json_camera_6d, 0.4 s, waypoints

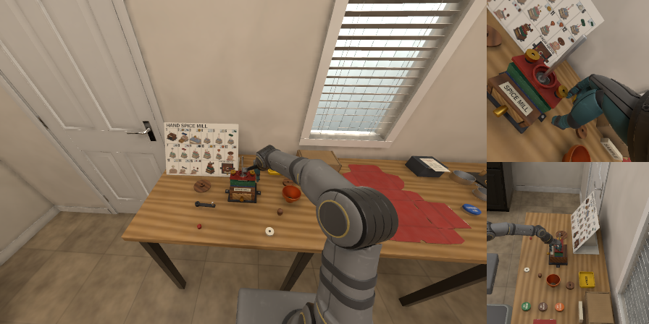R 61 61 742, 0 78 63, -8 -63 77, 28, tips 13 11 104, 12 68 106, 5 36 63. Base. Camera 662, 0 -78 -63
{"arm": {"position": [0.061, 0.061, 0.742], "rotation": [-0.997, 0.051, -0.059, -0.078, -0.630, 0.773], "gripper": 0.028, "thumb": [0.013, 0.011, 0.104], "index": [0.012, 0.068, 0.106], "middle": [0.005, 0.036, 0.063]}, "base": [0.000, 0.000, 0.000]}

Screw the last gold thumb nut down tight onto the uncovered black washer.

{"arm": {"position": [0.053, 0.073, 0.729], "rotation": [-0.997, 0.053, -0.063, -0.083, -0.628, 0.774], "gripper": 0.026, "thumb": [0.013, 0.011, 0.104], "index": [0.014, 0.062, 0.105], "middle": [0.005, 0.036, 0.062]}, "base": [0.000, 0.000, 0.000]}
